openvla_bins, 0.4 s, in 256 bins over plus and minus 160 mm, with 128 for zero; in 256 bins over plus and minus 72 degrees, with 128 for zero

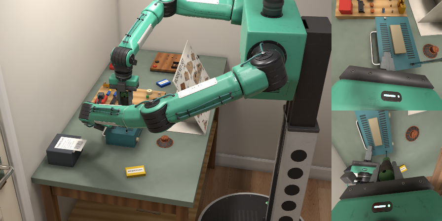R -166 -33 1897, 0 83 55, 98 11 -17, 33. L -234 60 2016, 33 24 92, 89 26 -38, 0. Base. Camera 1245, 0 -83 -55

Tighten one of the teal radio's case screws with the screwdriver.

126 128 128 128 202 177 53 128 128 128 128 128 128 1 128 128 128
